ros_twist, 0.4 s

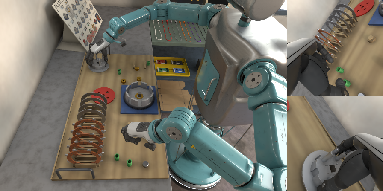R 668 -197 888, 9 4 -99, 90 43 10, 70, tips 15 1 126, 23 86 126, 6 86 125. L 466 339 969, 0 0 -100, -90 43 0, 27, tips 16 -17 107, 16 -76 107, 6 -44 74. Base. Camera 508 676 1552, -8 -69 -72, -100 4 8

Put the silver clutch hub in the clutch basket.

right_twist: {linear: {x: -0.078, y: 0.086, z: 0.105}, angular: {x: 0.00, y: 0.01, z: 0.13}}
right_gripper: {position: 0.055}
right_thumb: {thumb_x: 0.000, thumb_y: 0.000, thumb_z: 0.000}
right_index: {index_x: 0.000, index_y: 0.000, index_z: 0.000}
right_middle: {middle_x: 0.000, middle_y: 0.000, middle_z: 0.000}
left_twist: {linear: {x: 0.000, y: 0.000, z: 0.000}, angular: {x: 0.00, y: 0.00, z: 0.00}}
left_gripper: {position: 0.028}
left_thumb: {thumb_x: 0.000, thumb_y: 0.000, thumb_z: 0.000}
left_index: {index_x: 0.000, index_y: 0.000, index_z: 0.000}
left_middle: {middle_x: 0.000, middle_y: 0.000, middle_z: 0.000}
cmd_vel: {linear: {x: 0.000, y: 0.000}, angular: {z: 0.000}}
